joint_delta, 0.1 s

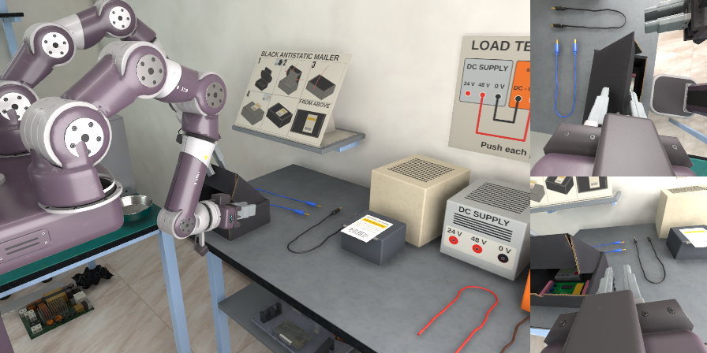R joints -9 60 42 108 2 -104 -2, 455 -133 118, 95 12 -27, 14 -99 5, 18. L joints -3 43 17 92 -120 -35 37, 500 54 168, 9 -51 -86, -99 2 -12, 35. Torso joints 776. Base. Camera -115 -851 579, 61 69 -38, 74 -68 -5

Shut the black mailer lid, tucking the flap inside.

R671482484494334555254500 L496445596518684548285498 B500500500
